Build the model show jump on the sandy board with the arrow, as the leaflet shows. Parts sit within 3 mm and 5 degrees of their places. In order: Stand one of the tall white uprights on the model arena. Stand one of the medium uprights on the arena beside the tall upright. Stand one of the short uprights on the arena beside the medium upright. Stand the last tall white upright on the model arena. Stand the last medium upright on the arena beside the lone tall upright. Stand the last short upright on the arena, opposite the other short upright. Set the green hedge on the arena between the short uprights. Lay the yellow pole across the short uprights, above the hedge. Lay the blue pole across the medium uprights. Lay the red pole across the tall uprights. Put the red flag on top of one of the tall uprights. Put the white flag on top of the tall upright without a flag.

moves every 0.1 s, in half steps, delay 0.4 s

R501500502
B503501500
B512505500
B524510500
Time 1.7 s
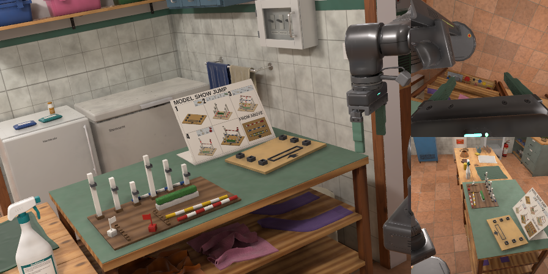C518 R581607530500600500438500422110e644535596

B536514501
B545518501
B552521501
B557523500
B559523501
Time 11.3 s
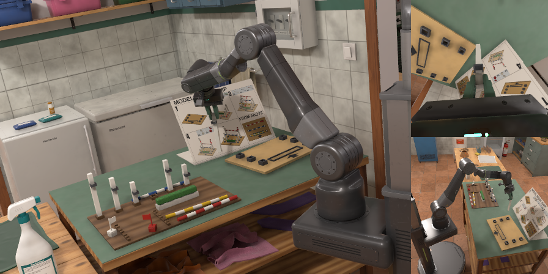C518 R488639749511591541403500525015e531556654

R594492555500526500500
R594492555501526498500
R594492555501528498500
R594492555500528500500
R596492555500526500500
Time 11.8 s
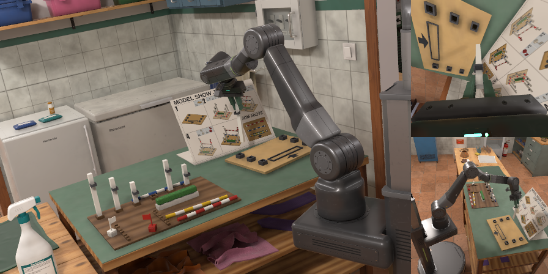C518 R513638766520591537413500548015e538559664

R595494551502526499500
R593498543502524499500
R586504533502522499500
R557518518500514500500
R524530504
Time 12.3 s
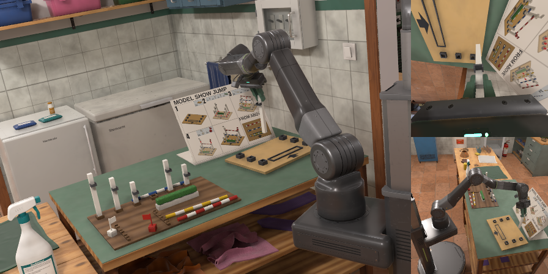C518 R536636780528591531426500567015e545566677

R505522496
hold
hold
hold
hold
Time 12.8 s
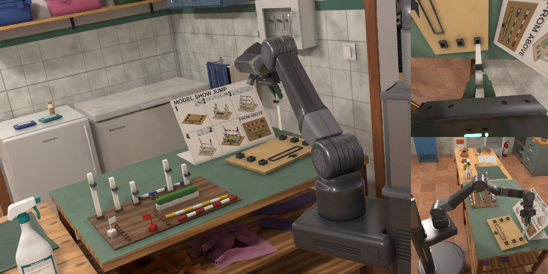C518 R556640790533591525439500579015e551572685

hold
R499498496
R496498495
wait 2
R501496498
hold
R501500496
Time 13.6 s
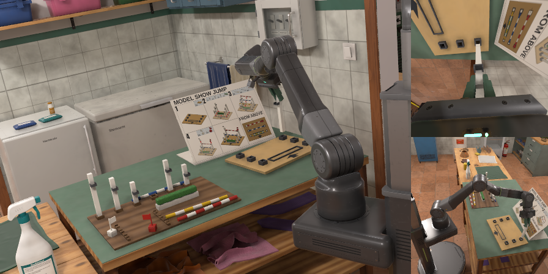C518 R556641790533591526439500579015e551572685

R499506496
R499508498
R499508498
R501508496
R501510496
R501510498
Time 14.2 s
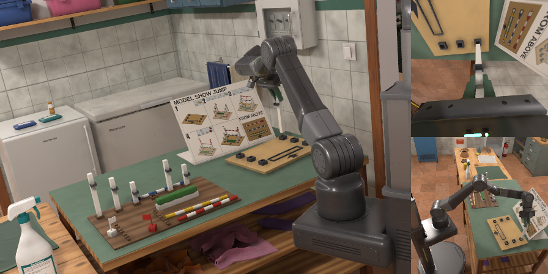C518 R556642790533591526439500579015e550572685

R499510498
R499510496
R501510496
R501508498
R501508498
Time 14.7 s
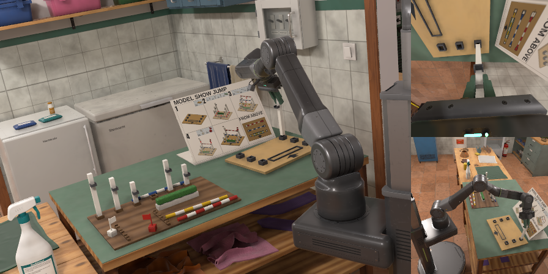C518 R556645790533591526439500579015e550573686

R499510498
R501510498
R501508498
hold
hold
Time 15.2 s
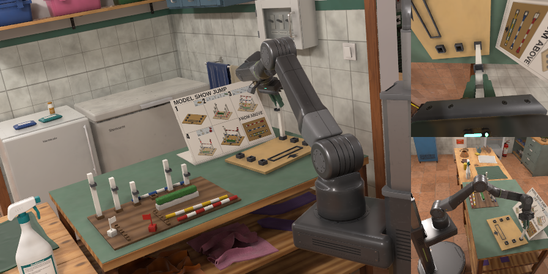C518 R556648790533591526439500579015e550573686

R499498496502500499513
R501498496500500500500
hold
hold
R499498498
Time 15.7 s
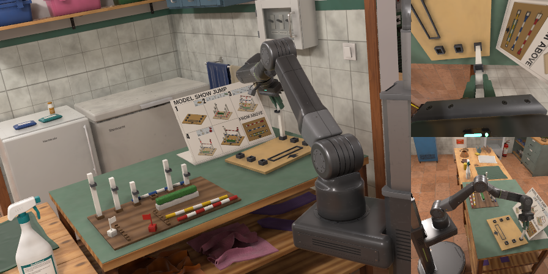C518 R556650790533591526439500579015e550574686

hold
hold
hold
R496480493
R489462489
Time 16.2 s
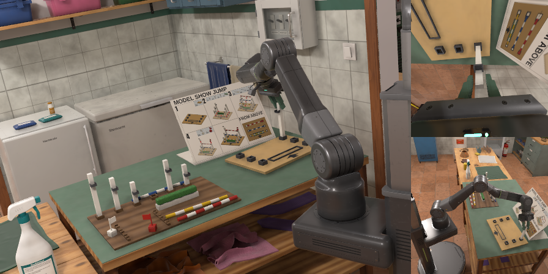C518 R556650790533591525439500579028e550574686

R470452473502494499500
R451458455500486500500
R433472437500478500500
R422492428500472500503
R417502425500470500500
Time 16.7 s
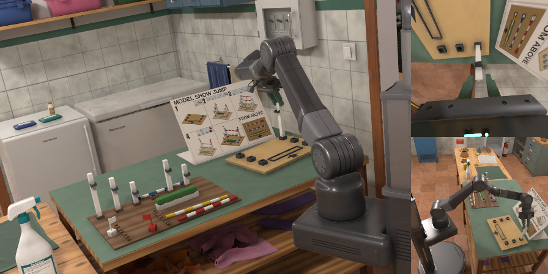C518 R554646788533591526439500579028e550573685

R417502425500470500500
R417502425500470500500
R415502424500470500500
R415502424500470500500
R417502425500470500500
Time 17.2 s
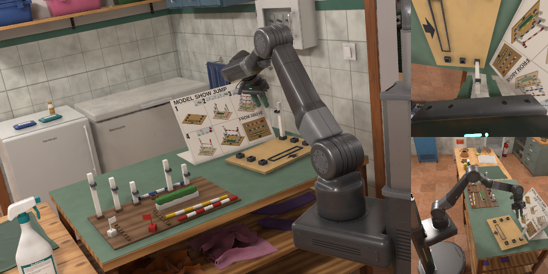C518 R535642771527591533422500563031e546560670

R417502425498470501500
R417504425498470501500
R417502425501470502500
R417502423501470502500
R417502423500470500500
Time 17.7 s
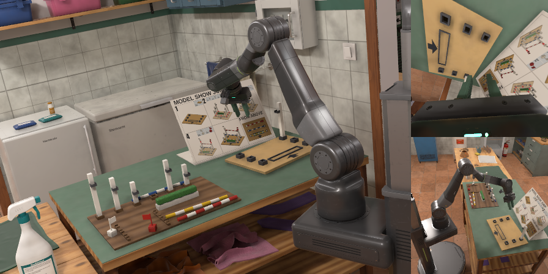C518 R512643751517590539408501538031e541552655

R417504423498470501500
R417502425498470501500
R417502425500470500500
R417504423500470500500
R417504423501470502500
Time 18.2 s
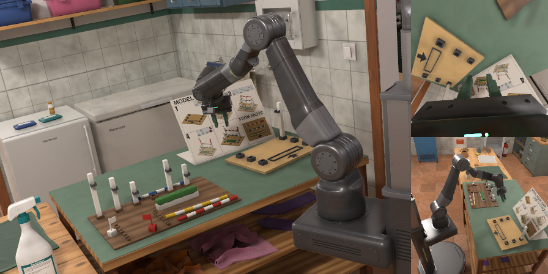C518 R492644732506590543401500514031e537548643

R417504425499470502500
R417502423498470501500
R417502423500470500500
R417504423500470500500
R419508429499470502500
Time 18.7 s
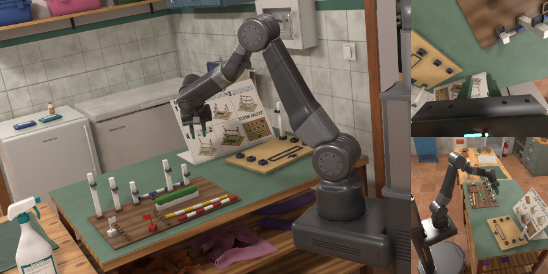C518 R467645710493590543401500483031e533547633

R424514436499474502500
R446522461500482500500
R469528486500490500500
R487518499
R498504501
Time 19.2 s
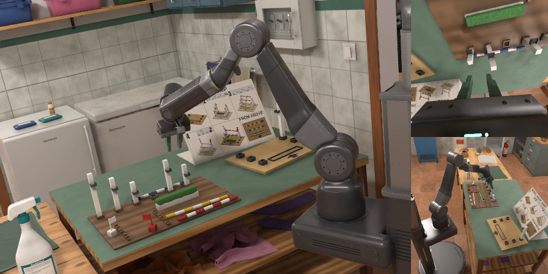C518 R444647690481590539410500456031e525549626

hold
hold
hold
hold
R504498501
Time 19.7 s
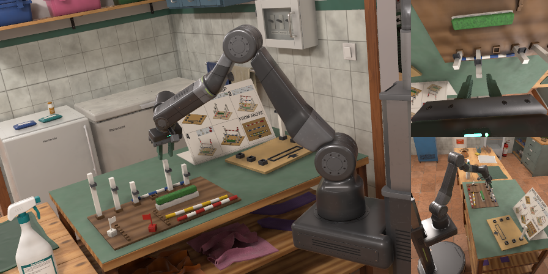C518 R438651686479590537413500451031e520552626

R505498503
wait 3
R501508504500498500500
R498520509
R493534514498498501500
R490542517
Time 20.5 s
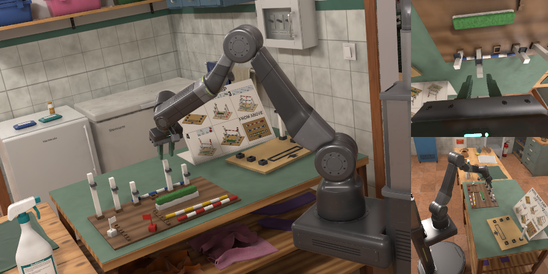C518 R438651687479590537413500451031e520552626

R492538517
R497526511
R501512504
hold
R502498499
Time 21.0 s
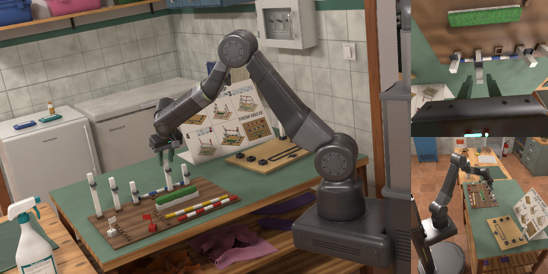C518 R436659690479591536414500449031e516555629

R502498499500500500469
hold
R502498499
hold
hold
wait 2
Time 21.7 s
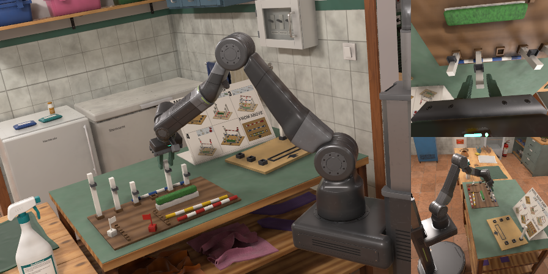C518 R436662691479591536414500449031e514557630

hold
R502480499
R504462505
R514452527500506500500
R525452555500514500500
R540460578500520500500
R555470587500524500500
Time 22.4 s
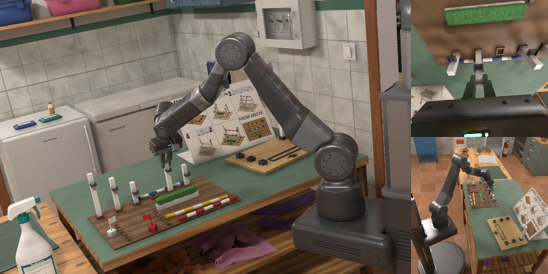C518 R436661691479591536414500449015e514557630

R567478586500526500500
R574480581502528499500
R581484576502528499500
R585488568500528500500
R590492563500530500500
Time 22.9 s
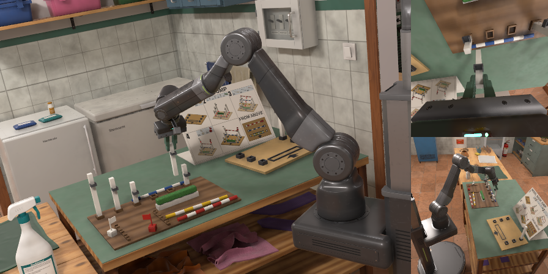C518 R443650706484591538408500462015e519555635

R592494558502530499500
R596494555502530499500
R599496550500528500500
R600498547500528500500
R600498547502530499500
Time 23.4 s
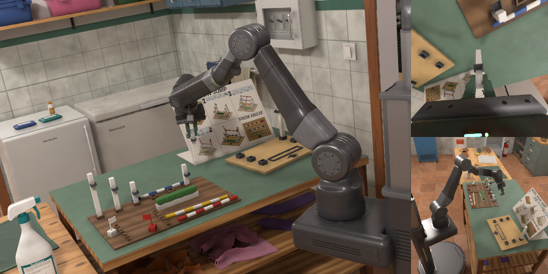C518 R465647727494591541401500487015e526554643

R598498548502530499500
R598498548500528500500
R600498547499528498500
R599498546499530498500
R597498546500530500500
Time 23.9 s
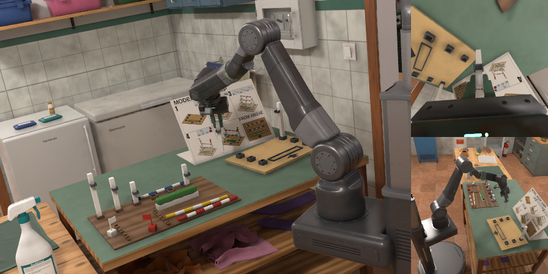C518 R491646741506591542401499515015e534552649

R597498546502530499500
R597498546502528499500
R597498544500528500500
R599498544500528500500
R599498544501530498500
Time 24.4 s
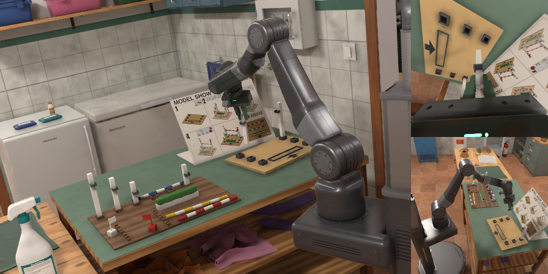C518 R517646755517591538409500541015e542553657

R599498544501530498500
R598498540500528500500
R596502532500526500500
R587510522502524499500
R555524510502514499500
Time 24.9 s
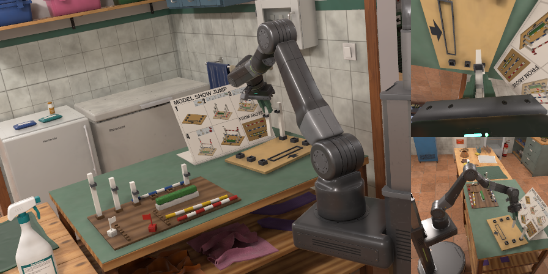C518 R544646768527591532423500564015e549557667

R523530500
R505520496
R501506496
R499500496500502500500
hold
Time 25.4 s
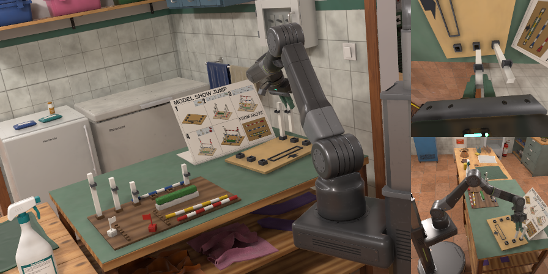C518 R566649776533591526439500579015e556562676

hold
hold
hold
R499496496
R498496494
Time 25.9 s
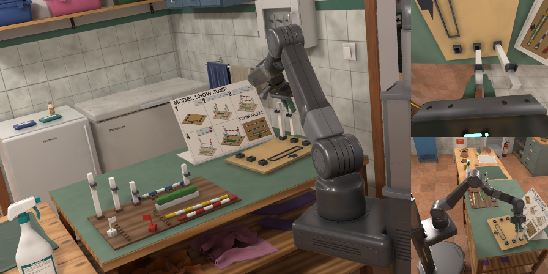C518 R567652776533591526439500580015e556563677

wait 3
R501500496
R501504496500498500500
R501508496
R501510496
R501508496
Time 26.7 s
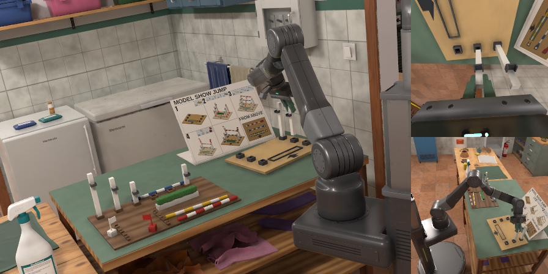C518 R566652776533591526439500579015e556562677

R501508498
R501510498
R501510496
R501510496
R499510496
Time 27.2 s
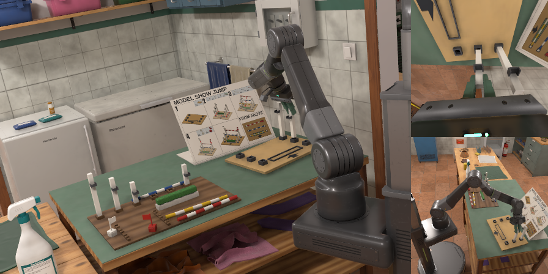C518 R567655776533591526439500579015e556563677

R499510498
R499508498
R501508498
R501508496
hold
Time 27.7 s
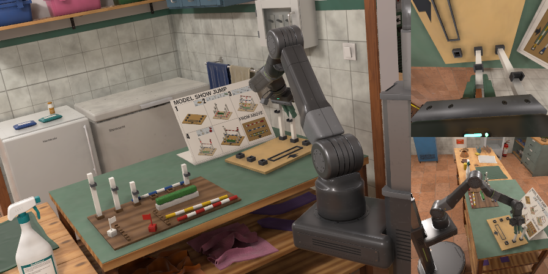C518 R567658775533591526439500579015e556564678

hold
hold
R501500498498500501513
hold
hold
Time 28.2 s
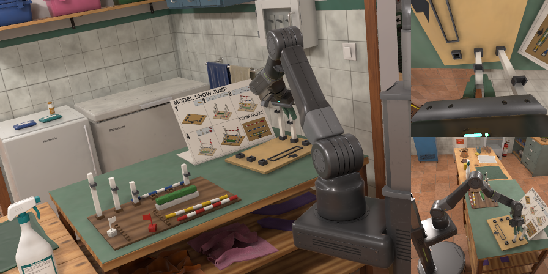C518 R567660775533591526439500579015e556564679

hold
hold
hold
hold
hold
hold
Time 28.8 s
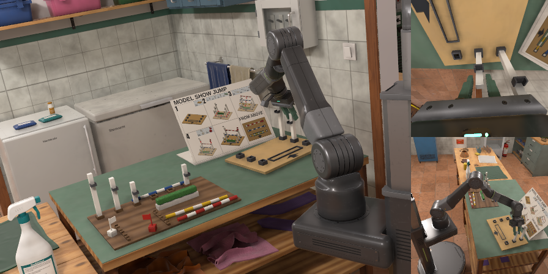C518 R567661775533591525439500579028e556565679

hold
hold
hold
hold
hold
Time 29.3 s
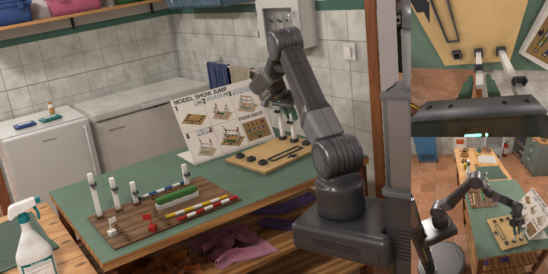C518 R567661775533591525439500579028e556565679

hold
hold
hold
hold
hold
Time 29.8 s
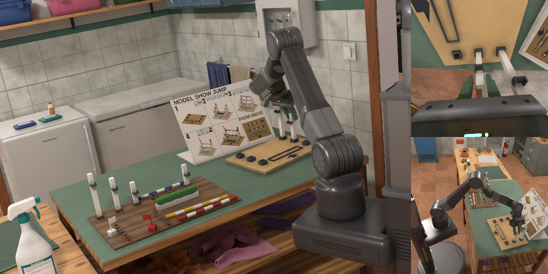C518 R567661775533591525439500579028e556565679

R499494496
R496480495
R489466491502498499500
R471456477502492499500
R452456461500486500500
R430472449500478500500
R418492441500470500503
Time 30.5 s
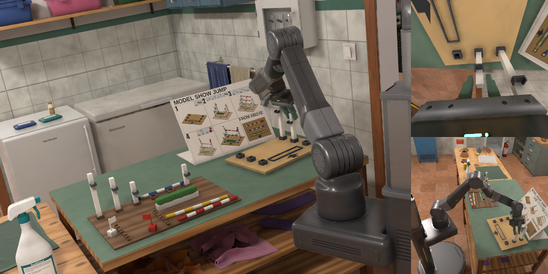C518 R566659775533591525439500579028e556564679

R412502437500468500500
R414504436500468500500
R412504437500466500500
R412502435500466500500
R412502435500468500500
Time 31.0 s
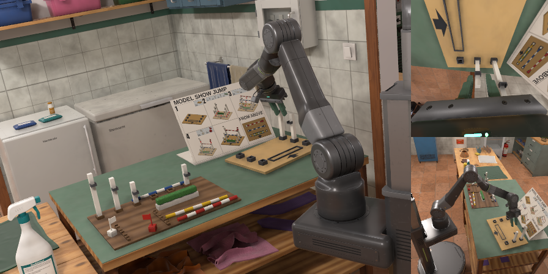C518 R552651765529591531426500568028e552556667

R412502435498468501500
R412502435499468502500
R412504435501466502500
R412504435500466500500
R412502435500468500500
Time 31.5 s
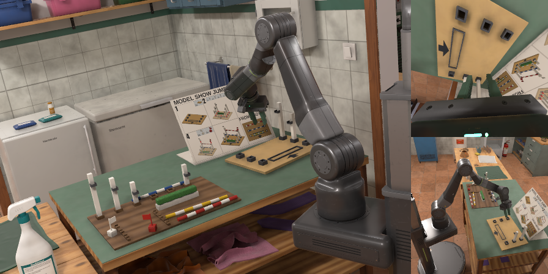C518 R528653748519590539409501542031e546550654

R414502434500468500500
R414502434499466502500
R412502435499466502500
R412504435500468500500
R412504435500468500500
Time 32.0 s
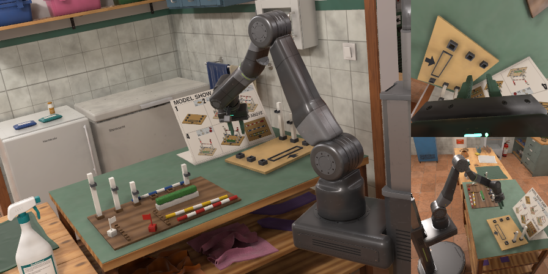C518 R504654730506590542401501513031e541547643

R414504434500468500500
R414502434499466502500
R414504434499466502500
R415508438500468500500
R421514447500472500500
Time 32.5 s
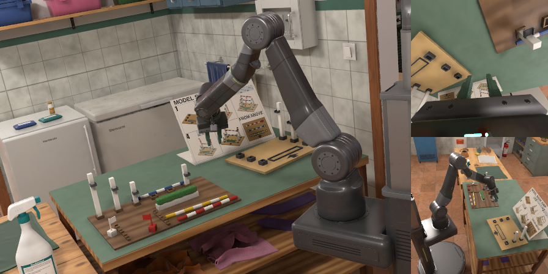C518 R480655713493590542402501482031e535547635

R444522470501480502500
R469526492499490502500
R490518501498496501500
hold
R502498499
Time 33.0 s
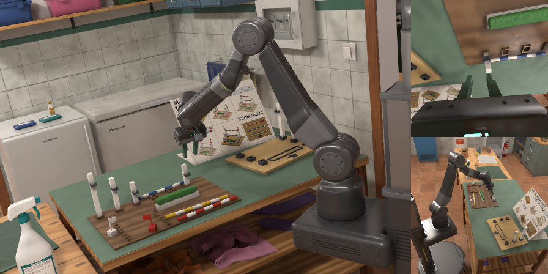C518 R457657696481590538411501454031e527549630

hold
hold
hold
hold
R504500501
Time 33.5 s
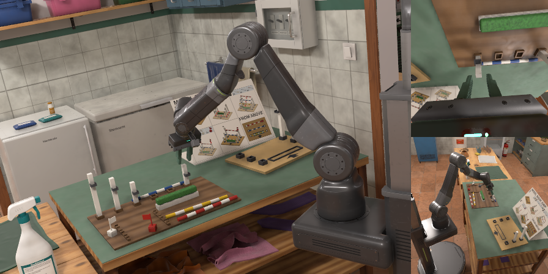C518 R453661695479591537414500450031e524551631

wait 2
R502498499
hold
R501504502
R500512506
R497526511
R494538516
R494540516
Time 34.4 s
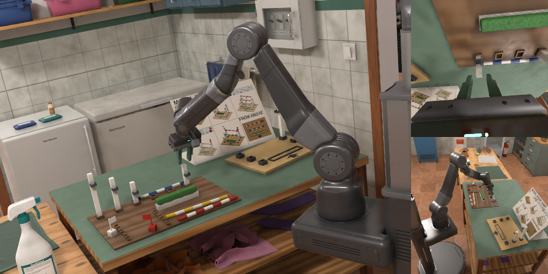C518 R453662695479591537414500450031e523551631

R495530514
R498518507
hold
hold
hold
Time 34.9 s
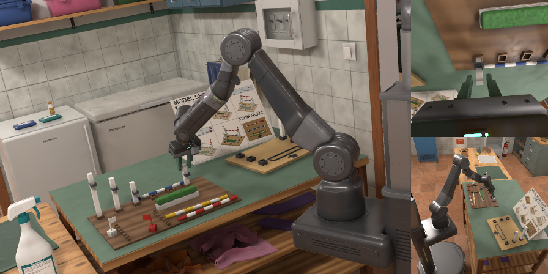C518 R451670699479591537413500450031e518556635

R502498499500502500469
hold
R502500499500500500500
hold
hold
hold
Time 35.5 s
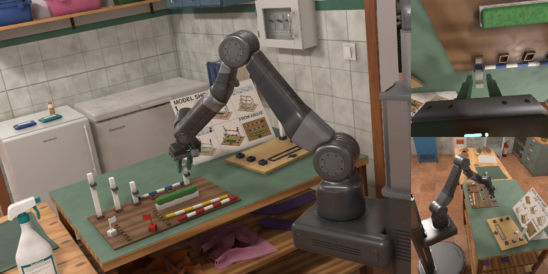C518 R451672700479591537413500450031e517557636

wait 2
R502482499
R507464502500502500500
R533458514500510500500
R564464530500520500500
R586476543500526500500
R596486549500530500500
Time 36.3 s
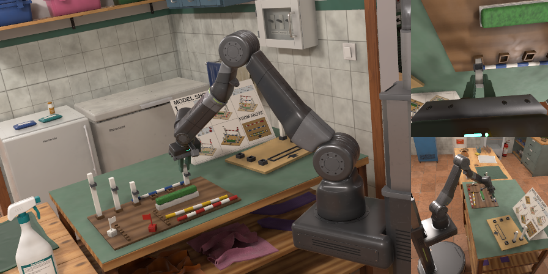C518 R451671700479591537413500450015e517557636

R600492549500532500500
R602494547500534500500
R602492547502534499500
R602492547502532499500
R602492547500532500500
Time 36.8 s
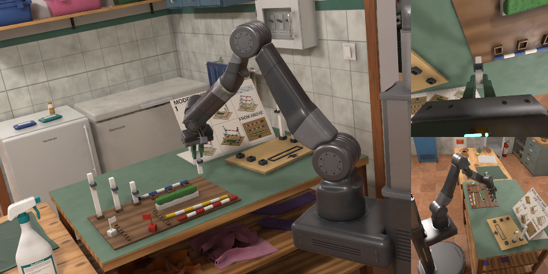C518 R465663707485591539407500464015e527551637

R600492547500534500500
R600492547499534498500
R602492547499532498500
R601492545502532499500
R601492545502532499500
